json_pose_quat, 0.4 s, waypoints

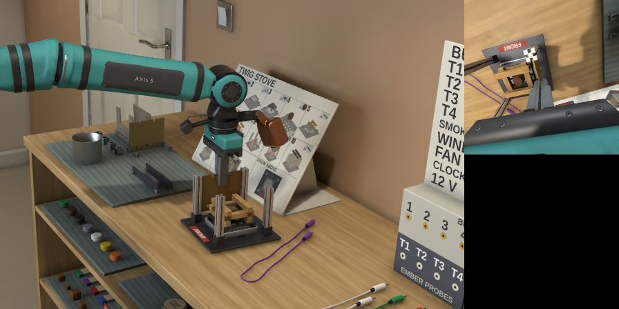R 593 -311 107, 0 0 -100, 43 90 0, 2. Base. Camera -669 -1296 795, 74 56 -36, 62 -79 4
{"arm": {"position": [0.593, -0.311, 0.107], "rotation": [0.002, 0.220, 0.975, 0.000], "gripper": 0.002}, "base": [0.000, 0.000, 0.000]}

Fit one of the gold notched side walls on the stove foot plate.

{"arm": {"position": [0.593, -0.311, 0.105], "rotation": [0.002, 0.212, 0.977, -0.001], "gripper": 0.016}}
